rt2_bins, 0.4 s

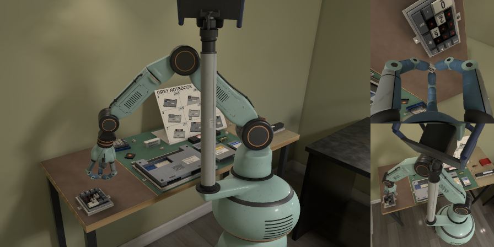R 148 566 927, 9 19 -98, 58 79 20, 16, tips 0 -16 132, 14 7 133, -15 8 133. Base. Camera -958 622 1617, 86 -32 -39, -33 -94 3

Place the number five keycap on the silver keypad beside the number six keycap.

0 95 152 120 102 144 44 252 128 128 128 128 128 128 128 128 128 128 128 128
